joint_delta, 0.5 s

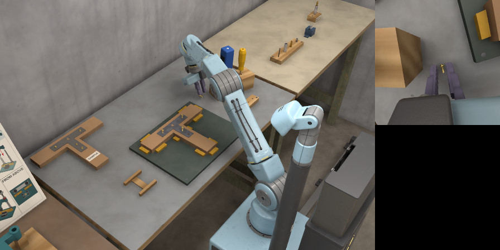R joints 12 43 -20 61 -40 126 114, 556 -223 22, -41 6 -91, 16 99 -1, 16. Torso joints 312. Base. Camera -302 950 1107, 47 -58 -66, -77 -63 1

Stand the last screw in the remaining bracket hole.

R499505502506504494499500
